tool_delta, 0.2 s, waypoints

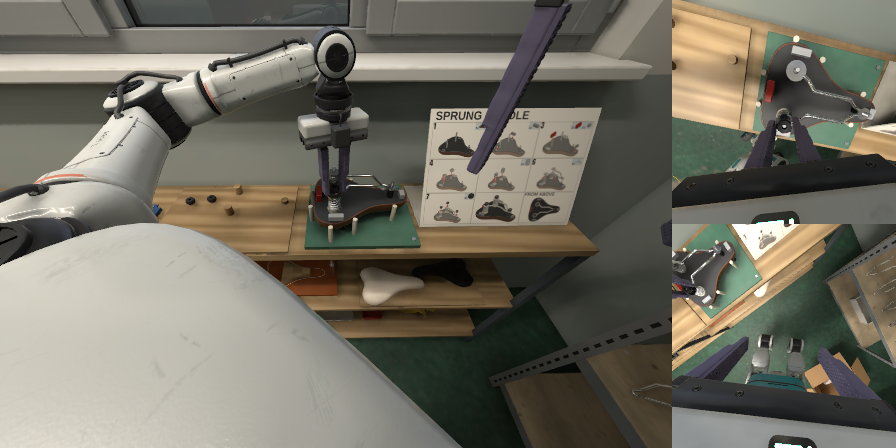R 194 115 152, 0 100 0, 75 0 -67, 128. L -5 329 434, 0 100 0, 93 0 37, 30. Base. Camera 467, 0 73 69, 100 0 0

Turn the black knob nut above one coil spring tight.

R500500500 L500500500500500500470
